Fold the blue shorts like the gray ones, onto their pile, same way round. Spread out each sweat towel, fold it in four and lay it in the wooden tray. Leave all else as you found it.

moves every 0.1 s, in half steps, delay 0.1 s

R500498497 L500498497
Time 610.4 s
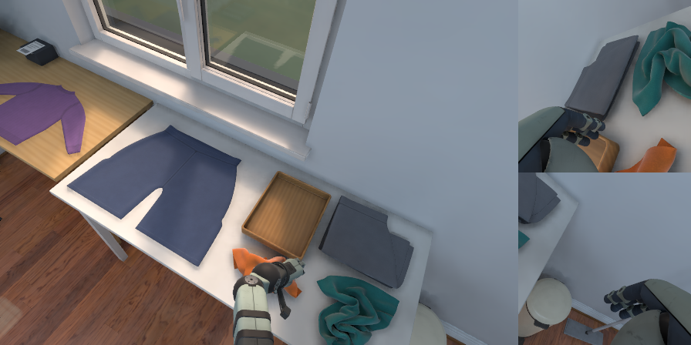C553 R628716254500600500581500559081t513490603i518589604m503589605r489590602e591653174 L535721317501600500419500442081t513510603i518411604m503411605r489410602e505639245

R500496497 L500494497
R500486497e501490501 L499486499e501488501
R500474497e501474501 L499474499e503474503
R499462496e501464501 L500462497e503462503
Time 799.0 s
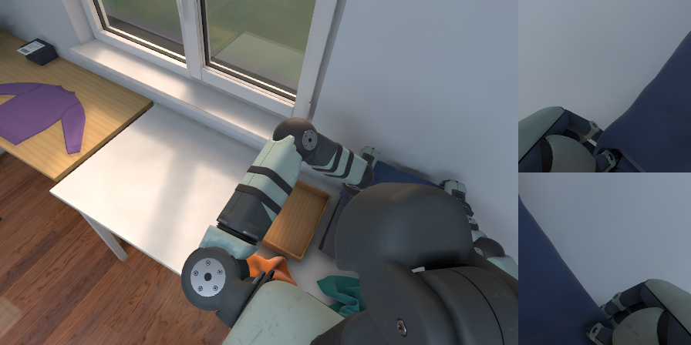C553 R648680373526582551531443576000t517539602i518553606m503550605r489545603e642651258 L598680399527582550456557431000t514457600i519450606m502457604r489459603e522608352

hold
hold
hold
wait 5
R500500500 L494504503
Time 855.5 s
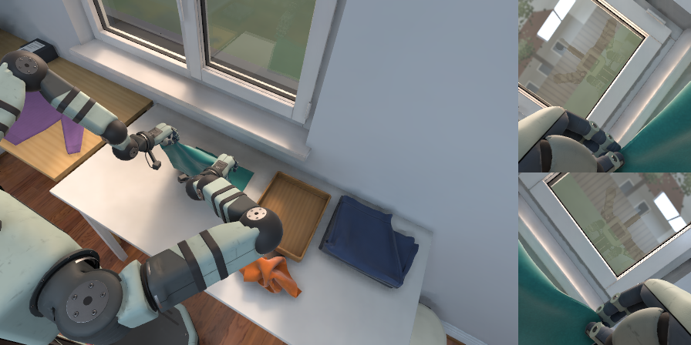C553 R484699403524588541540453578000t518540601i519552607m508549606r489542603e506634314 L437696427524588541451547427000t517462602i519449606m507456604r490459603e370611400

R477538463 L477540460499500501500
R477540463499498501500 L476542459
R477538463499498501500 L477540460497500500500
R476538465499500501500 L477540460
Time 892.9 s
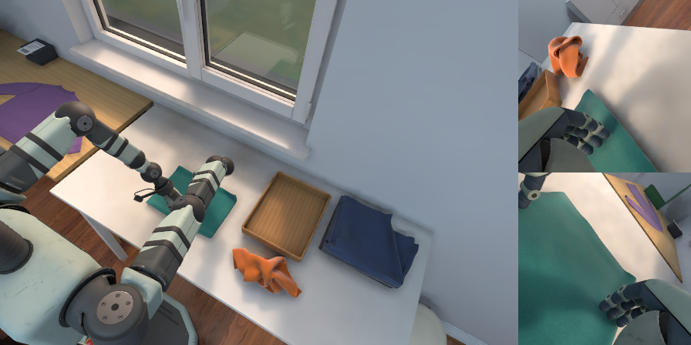C553 R459751421501600502414500550061t512503604i518576606m503576605r489577602e462677347 L441751386500600500413500550061t512497605i518424605m503424605r489423602e388642394

R497508494e504508496 L499510499
Lt500501500
Ri500501500
L499506499t501501500i500499500
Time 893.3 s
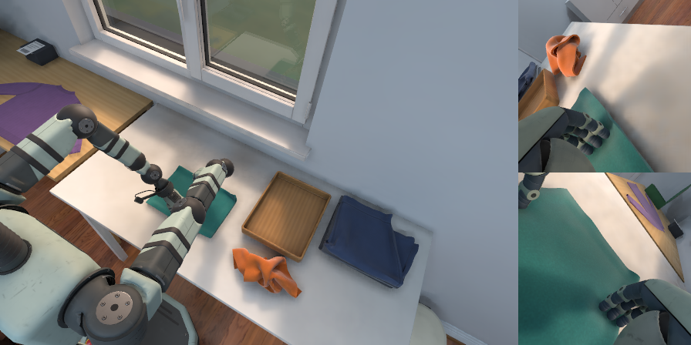C553 R459752421501600502414499550061t512502604i518575606m503576605r489577602e462678347 L441752386501600500414501550061t512497604i518424605m503424605r489424602e388643394

Rr501500500 Lm501499500
Rt501502500i499500500m500498500r500498500 Lt500498500i500502500m500502500r500501500
R500504494t501505500i500499500r500495500 Lt500495500i500503500r500505500
R500506494t501518500i500491500m500495500r500494500e504504499 L499508499t501483499i500510500m500505500r500506500
Rt502534495i499482499m500490499r500495500e508502497 Lt502467495i499519499m500510499r500506500
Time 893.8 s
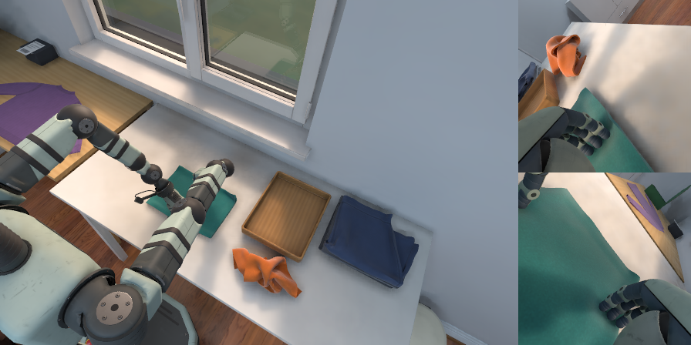C553 R459752421500600502413499550059t513504604i518575606m503576605r489574602e462678346 L441752386501600500414501550059t512496604i518425605m503425605r489426602e388643394

R501506493t504545486i499473496m500485498r500495500 Lt504456487i499527496m500515498r500505500
Ri499475494m500484497r500494500 Lt504466488i500524495m500515498r500507500
R499506493t502518492i500482495m500485498r500492500 L496508499t502484494i500516496m501513499r500509500
Rt500505499i500487497r500492500 Lt501496500i500510498r500508500
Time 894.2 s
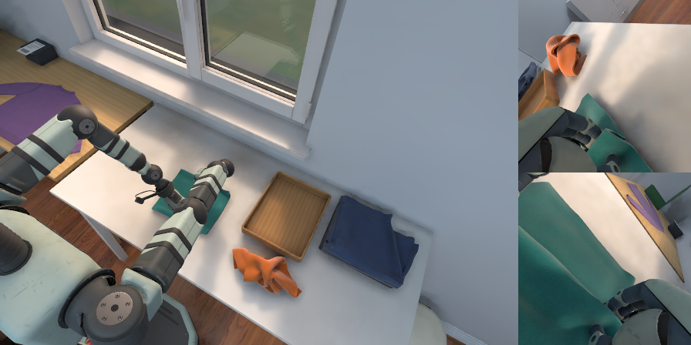C553 R459753421500600502413499550008t515539598i517558604m503561603r490567602e463678346 L441753386501600500414501550008t514462598i517443604m503439603r489434602e389644394

Rt499498502i500492499m500495501r500496500 Lt500503502i500506500m500503501r500504500
Rt498485505i500502501m500502501r500501500 Lt499514505i500497501m500496502r500498500
Rt498477505i500508501m500507501r500504500 Lt499522505i500491501m500492502r500495500
Rt498476504i500510501m500508501r500505500 Lt499522504i500490501m500491501r500495500
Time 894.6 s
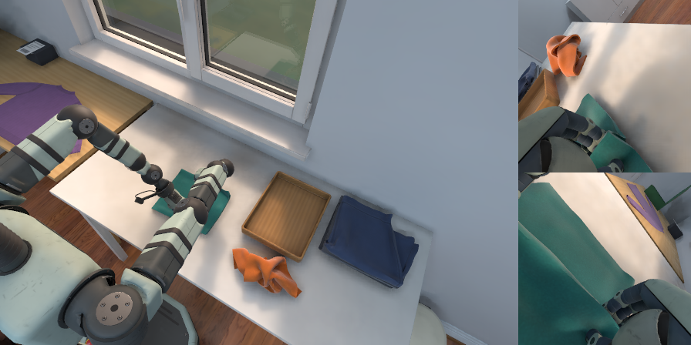C553 R458752421500600502413499550013t514532601i517557605m503558604r489562602e464678346 L441752386501600500413501550014t513469602i517443604m504442604r489438602e389644394

Rt498479502i501510500m500508501 Lt499520502i501490501m500491501r500496500
R500506494t499484501i501509500m500507501r500503500 Lt500516501i501491501m500493501r500497500
Rt499488500i501507500r500501500 Lt500512500i501492500m500494501
Rr500499500
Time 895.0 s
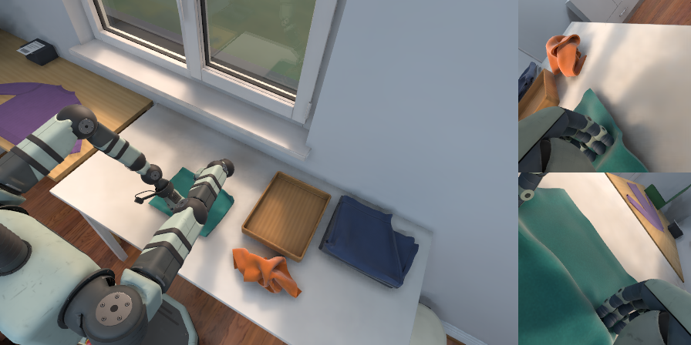C553 R459752421500600502414499550043t512511604i518566605m503566605r489567602e464678346 L441752386501600500413501550041t512489605i518435605m504435605r489433602e388644394

Rt500504501i500497501m500498501r500496500 Lt500496500i500501500m500502501r500504500
Rt501518498i500492500m500497500r500495500 Lt501483499i500508500m500503500r500507500
Rt503535491i499483497m500492498 Lt503466492i499517497m500508498
Rt505546480i499475492m500487496r500497500 Lt505455482i499525493m500512496
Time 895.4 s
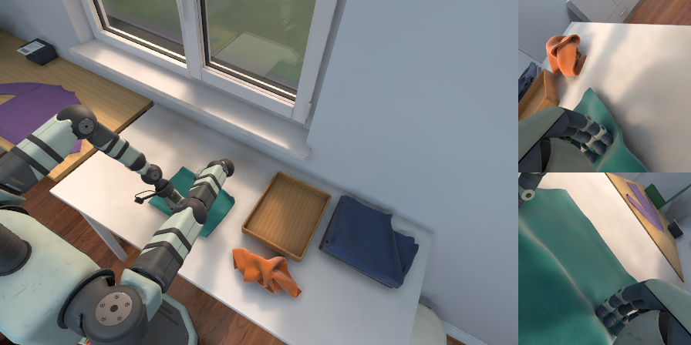C553 R459752421500600502414499550037t512515604i518564605m503565605r489563602e463678346 L441752386501600500414501550037t512485604i518436605m504435605r489437602e389644394

Rt505538481i499476492m500486496r500495500 Lt505461481i499525492m500514497r500505500
Rt502519491i500484495m500490498r500494500 Lt503480490i500517495r500507500
Rt501510497i500488497m500493500r500494501 Lt502488495i500513497m500506500r500506500
Rt500504499i500491498m500495500r500495501 Lt501493498i501510498m500504500r500506500
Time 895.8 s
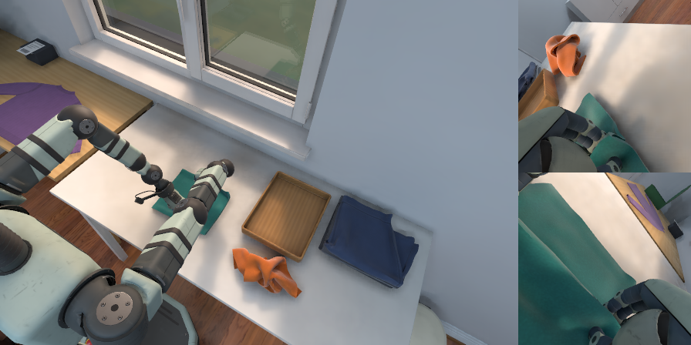C553 R459753421500600502413499550006t514538599i517555604m503557603r489557602e463678346 L441753386501600500414501550006t514464600i517446604m503445603r489443602e389644394

Rt499500501i500493499m500496500r500495500 Lt500495498i500508498m500503500r500504500
Rt499497502i500495500m500497500r500496500 Lt500502501i500504500m500501501r500501500
Rt500503500i500492499m501495500r500496500 Lt499505503i500498501m500498502r500502500
Lt500499501i500501500m500499501
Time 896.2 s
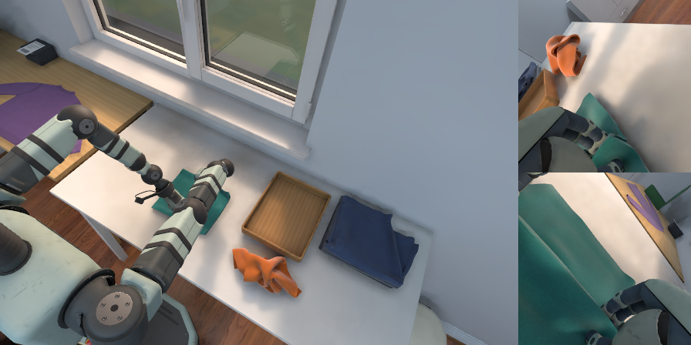C553 R458752421500600502413499550009t514534601i518554605m503555604r489553603e463678346 L441752386501600500414501550009t514468601i517446604m503446604r489446603e389644394

Rt500504499 Lt500494499i500503499m500501500
Rt499501500i500495498r500497499 Lt500495499m500501500r500502499
Rt500508497i499491497m500495498 Lt501488496i500508498m500503499
Rt501516493i499486495m500493497 Lt502479490i500514496m500506498
Rt503526486i499480492m500490496 Lt505468480i500521491m501510496
Rt504530481i499477490m500488495 Lt505467479i500522491m501511496r501502500
Rt504530480i499477489 Lt505468478i498522490
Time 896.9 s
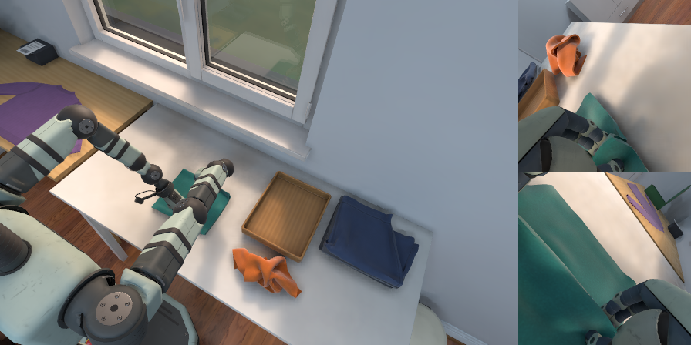C553 R458752421500600502413499550005t514535601i517553605m503553604r489550602e463678346 L441752386501600500413501550006t514465602i518447604m503446604r489447602e389644394

Rt504530480i499476489m501487495r500497500 Lt504468478m500511496r500503500
Rt504530480 Lt506468478i500523490r500503500
Ri498476489 Lm500512496
Rt504531479i498475488m500487494r500497500 Lm500512495
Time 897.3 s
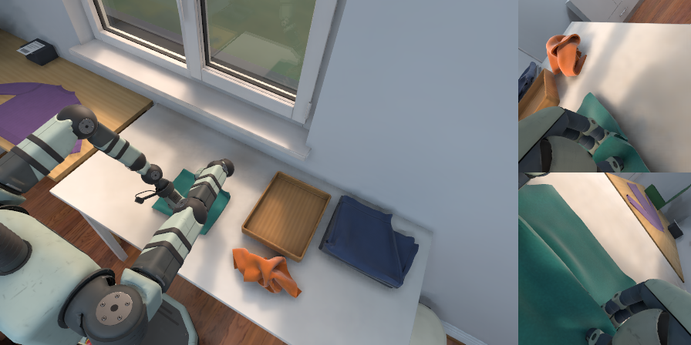C553 R458752421500600502413499550003t515536601i518552605m504552605r489549603e463678346 L441752386501600500413501550004t514464602i519447605m504447604r489449603e389644394

Lt505467477i497523489r500503499
Rm501486494 Li497524489m500512495
R501502493 L496504499
R500494492i498475488 L496496499
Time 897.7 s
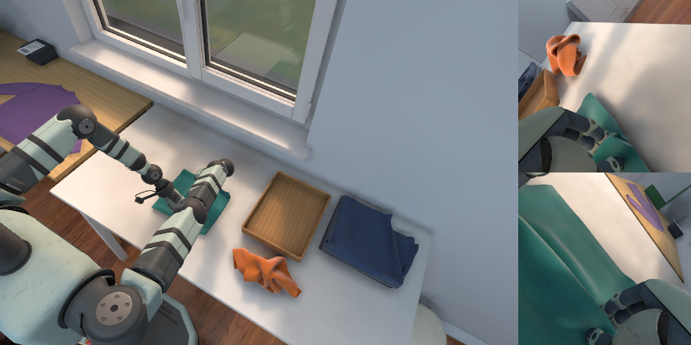C553 R459752421500600502413499550003t515536601i519552605m503552605r489548603e463678346 L441752386501600500414501550004t514464602i519448605m503448604r489449603e389644394

R499484493t503532479r501497499 L496484499t505466477m501512495
R500470494501500499500 L497470497r500503500
R500456494503500497500t504532478i498474487 L499458496
R499448493503500497500m500485493 L499454496t505466476m500513494
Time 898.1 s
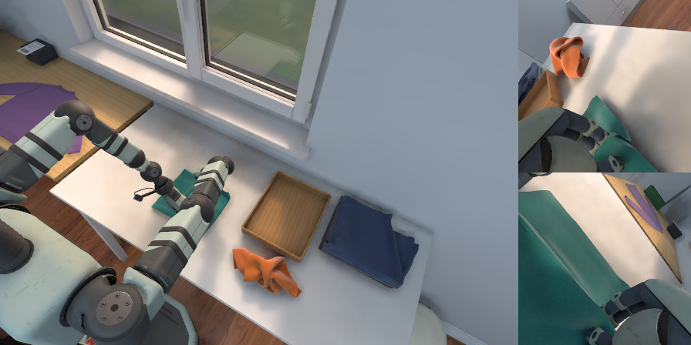C553 R459748421501600502413500550003t515537602i518552605m504551605r490546603e468673346 L441748386500600500414500550004t514464602i519448605m504448605r489450603e388640394

R499446493t504532477i498473487r500498500 L499452496i497525488
R499448496503500500500 L500450497
R500450497504500499500 L500450500
R500452497t503533477 L500452500r501502499
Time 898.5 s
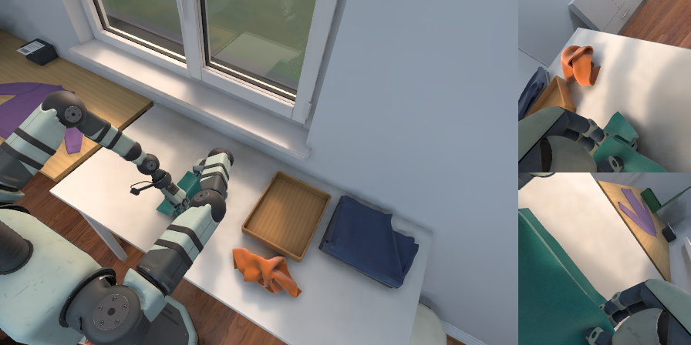C553 R459737421502600505413499550003t516536602i519552606m505551605r490545603e476664344 L441738386500600500414500550004t514464602i518447605m503448605r489451603e386631392

R500450497503500497500 L501450499
R499450499 L500450497
R499448499504500499500 L500448500
R500450500 L500450500
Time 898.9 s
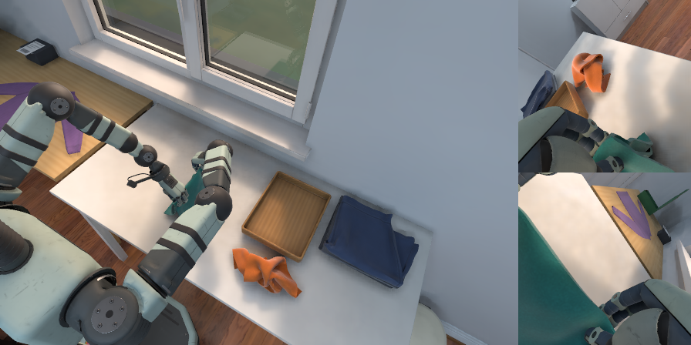C553 R459727421504600507413500550003t516536602i519552606m505551606r490545603e480657342 L441727386500600500414500550004t514464602i518447605m503448605r490451603e383623389

R501452499501500499500 L501452501
R500456500501500499500 L501456501
R500464500 L500464500
R500472500503500500500 L500472500
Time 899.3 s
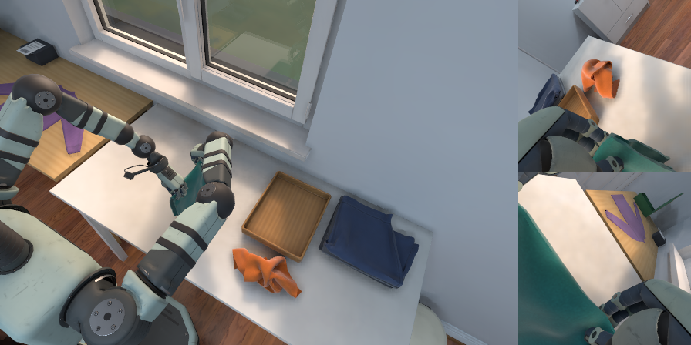C553 R459717421505600508413500550003t516536602i519552606m505551606r490545603e481651340 L441717387500600500414500551004t514464602i518447605m503448605r490451603e380616386

R500484497 L499484499
R500492497501500499500
L500498497
hold
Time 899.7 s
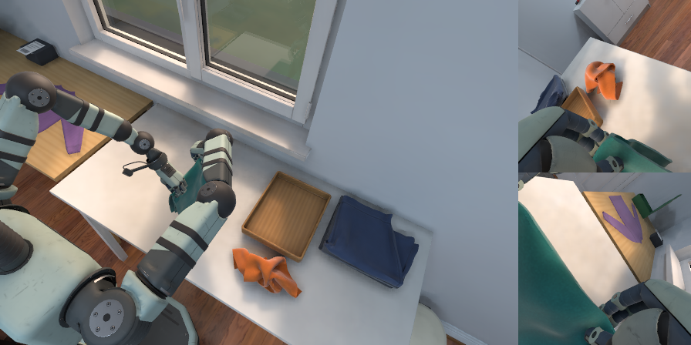C553 R460714422505599510413500550003t516536602i519552606m505551606r490545603e482648340 L441715387500600500414500550004t514464602i518447605m503448605r490451603e379614385

hold
hold
hold
hold
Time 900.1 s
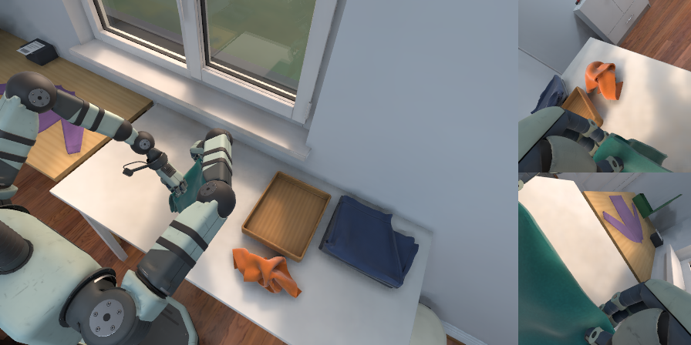C553 R460714422505599510413500550003t516536602i519552606m505551606r490545603e482648340 L442715387500600500414500551004t514464602i518447605m503448605r490451603e379614385

R499500496
hold
hold
R497498497
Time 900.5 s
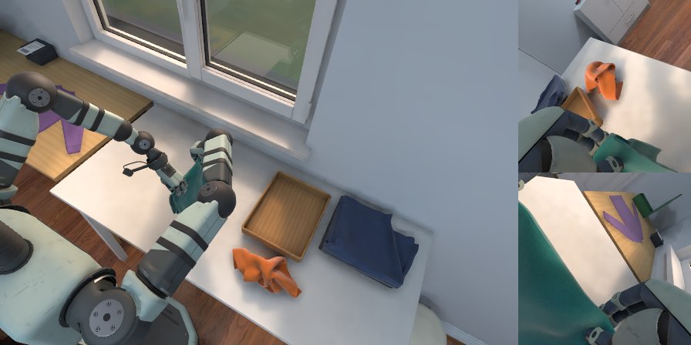C553 R460714421505599510413500550003t516536602i519552606m505551606r490545603e482648340 L441715387500600500414500551004t514464602i518447605m503448605r490451603e379614385

hold
hold
hold
hold
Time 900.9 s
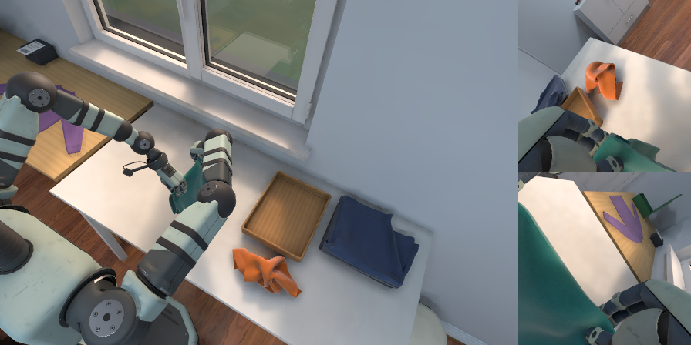C553 R459714422505599509413500550003t516536602i519552606m505551606r490545603e482648340 L441715387500600500414500551004t514464602i518447605m503448605r490451603e379614385

hold
hold
hold
hold
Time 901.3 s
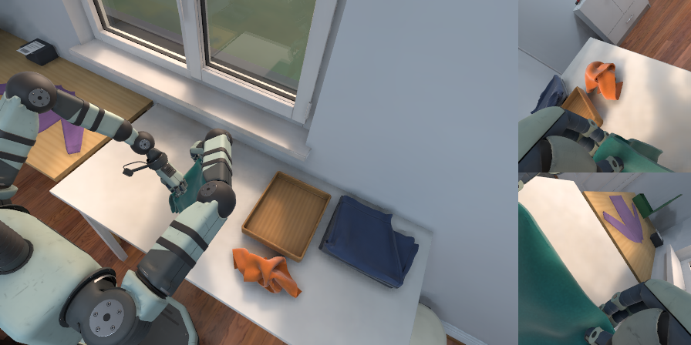C553 R459714422505599510413500550003t516536602i519552606m505551606r490545603e482648340 L441715387500600500414500551004t514464602i518447605m503448605r490451603e379614385

hold
hold
hold
hold
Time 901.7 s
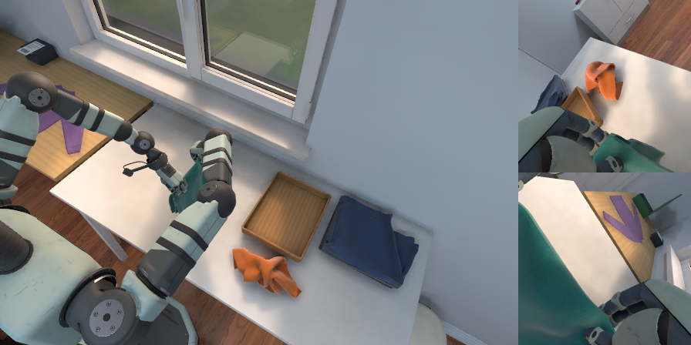C553 R459714422505599510413500550003t516536602i519552606m505551606r490545603e482648340 L441715387500600500414500551004t514464602i518447605m503448605r490451603e379614385

hold
B504495500
B511486500
B520475501
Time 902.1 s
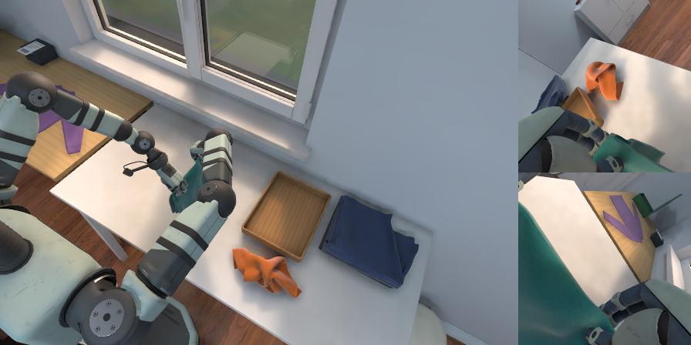C553 R460714422505599510413500550003t516536602i519552606m505551606r490545603e483648340 L442714387500600500414500551004t514464602i518447605m503448605r490451603e380614385

B528465501
B534458501
B537454501
B539451501
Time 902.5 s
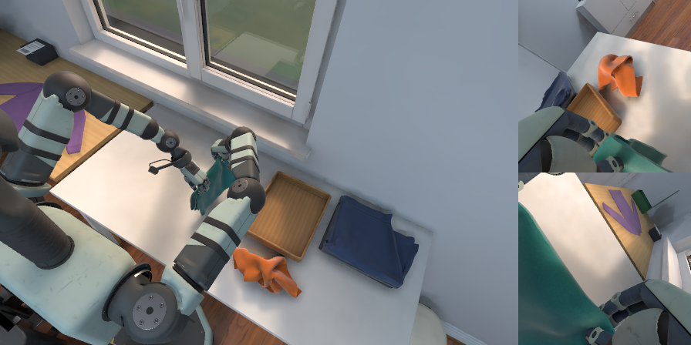C553 R481715425505599509413500550003t516536602i519552606m505551606r490545603e500648343 L463715390500600500414500550004t514464602i518447605m503448605r490451603e397614388

B538452502
B535456501
B530463501
B523471501
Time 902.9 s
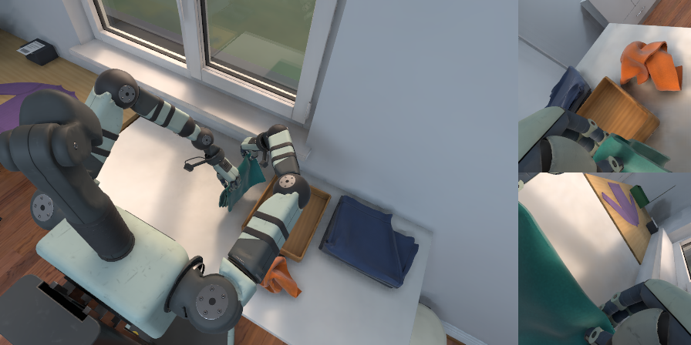C553 R506715429505599510413499549003t516536602i519552606m505551606r490545603e526648347 L488715394500600500413500550004t514464602i518447605m503448605r490451603e422614391

B516481501
B507492500
hold
hold
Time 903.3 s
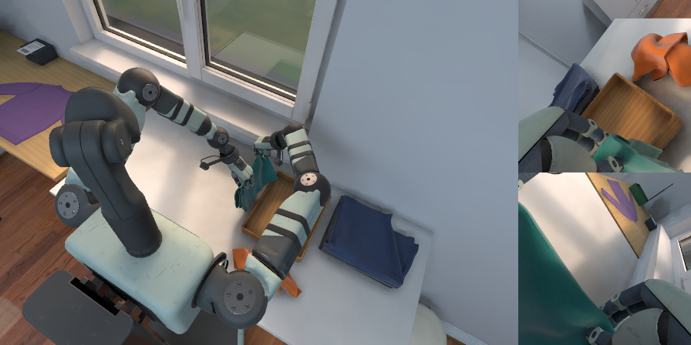C553 R515715430505599509413499549003t516536602i519552606m505551606r490545603e537648348 L497715396500600500413500550004t514464602i518447605m503448605r490451603e433613393

hold
hold
hold
hold
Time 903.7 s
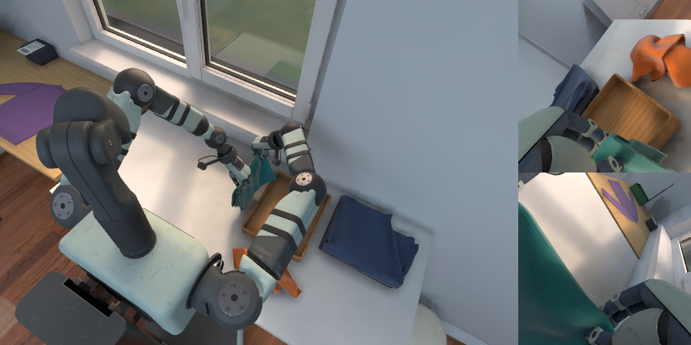C553 R513714430505599510413500549003t516536602i519552606m505551606r490545603e537648349 L496715396500600500413500550004t514464602i518447605m503448605r490451603e433614393

hold
hold
hold
hold
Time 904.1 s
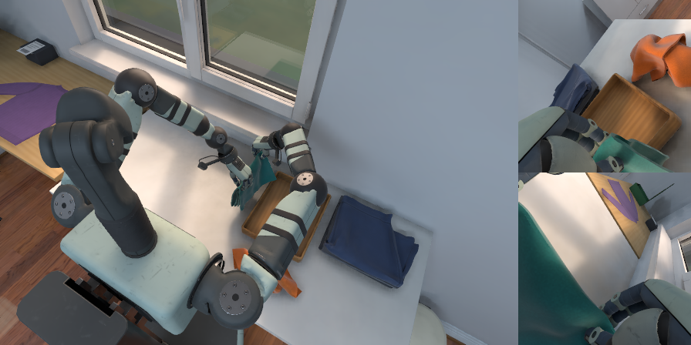C553 R513714430505599510413500549003t516536602i519552606m505551606r490545603e537648348 L496715395500600500413500550004t514464602i518447605m503448605r490451603e433614393

hold
hold
hold
hold
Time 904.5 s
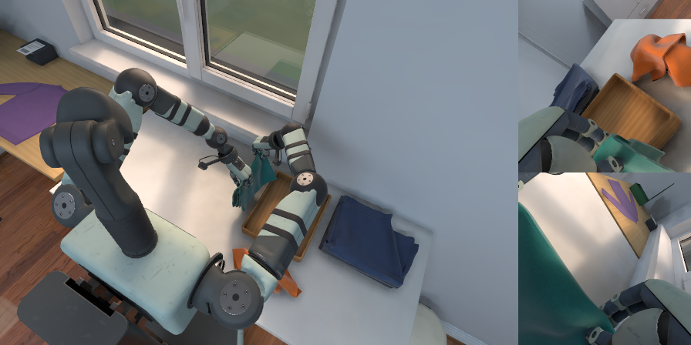C553 R514714430505599510413500549003t516536602i519552606m505551606r490545603e537648349 L496715396500600500413500550004t514464602i518447605m503448605r490451603e433614393

hold
hold
hold
hold
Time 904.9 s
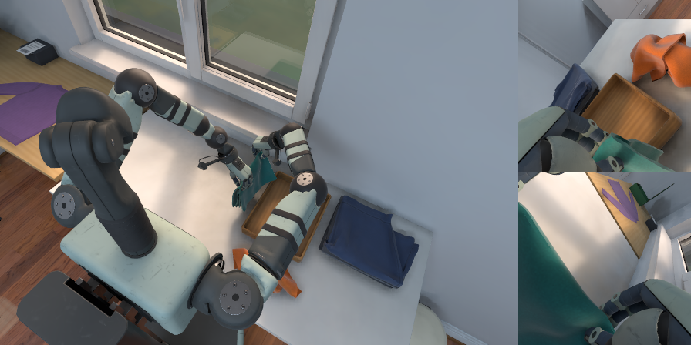C553 R514714430505599510413500549003t516536602i519552606m505551606r490545603e537648349 L496715396500600500413500550004t514464602i518447605m503448605r490451603e433614393

hold
hold
hold
hold
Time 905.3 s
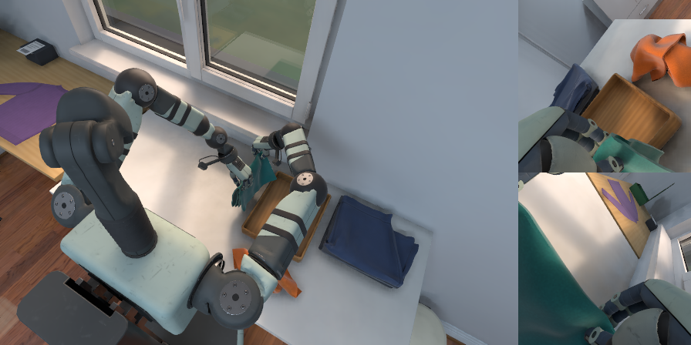C553 R514714430505599510413500549003t516536602i519552606m505551606r490545603e537648349 L496715396500600500413500550004t514464602i518447605m503448605r490451603e433614393

hold
hold
hold
hold
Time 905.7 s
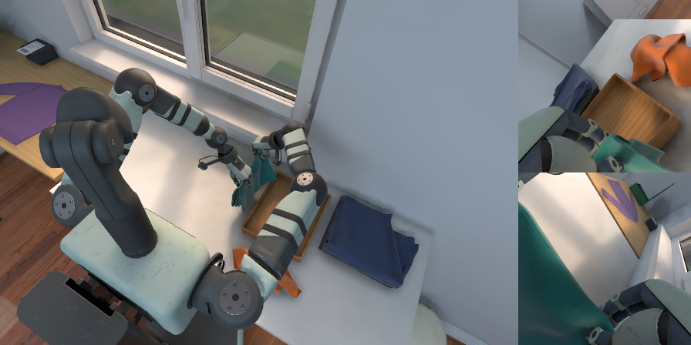C553 R514714430505599510413500549003t516536602i519552606m505551606r490545603e537648349 L496715396500600500413500550004t514464602i518447605m503448605r490451603e433614393

R504502493 L504502493
R511506486 L511504486
R520508480500502500500 L518506479
R527508476 L524508476
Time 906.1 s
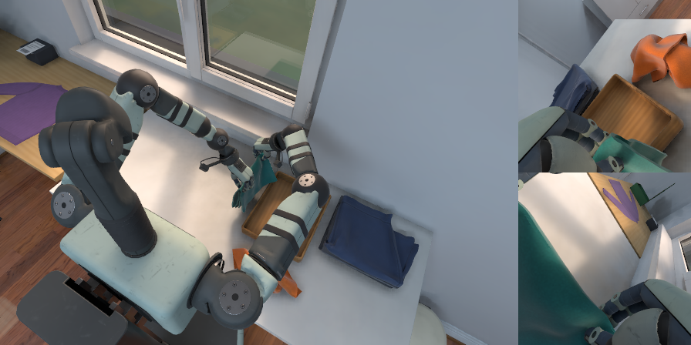C553 R515715429505599509413500549003t516536602i519552606m505551606r490545603e538648348 L498715394500600500413500550004t514464602i518447605m503448605r490451603e435614393

R531506475 L531508475
R537506475 L537506475
R540504475 L538504473
R538504473 L538504473
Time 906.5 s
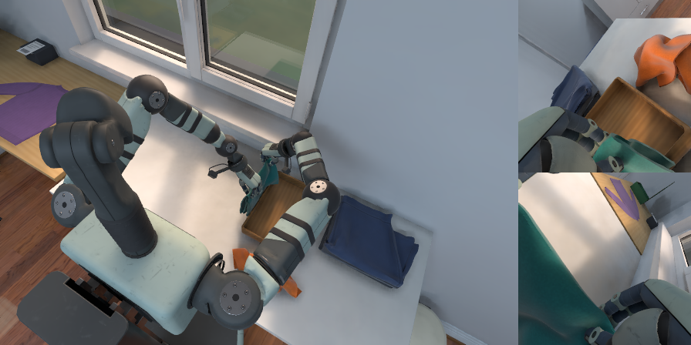C553 R523717424505599510413500550003t516536602i519552606m505551606r490545603e544648343 L505717389500600500413500550004t514464602i518447605m503448605r490451603e440616391

R538506473 L538506476
R537508475 L538508476
R537512477499502499500 L537512475
R535516476 L537516475
